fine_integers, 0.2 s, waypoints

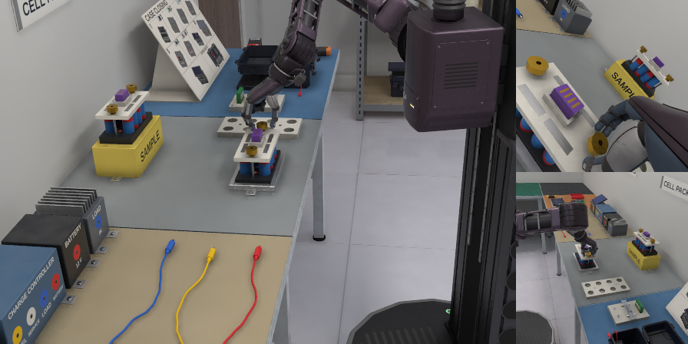R 429 -184 879, -1 0 -100, 100 -3 -1, 34, tips 13 16 104, 20 63 106, 5 63 105, -8 33 55, -18 33 48. Base. Camera 519 1373 1562, -4 -89 -46, -100 8 -5
42850,-18443,87895,-22439,-21877,132,3432,1291,1586,10445,1981,6269,10572,535,6287,10509,-846,3341,5497,-1829,3270,4823,0,0,0

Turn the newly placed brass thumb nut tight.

42888,-18569,87864,-13018,-28631,36,3406,1291,1615,10451,1976,6250,10570,536,6267,10504,-844,3341,5539,-1816,3268,5041,-6,5,-4
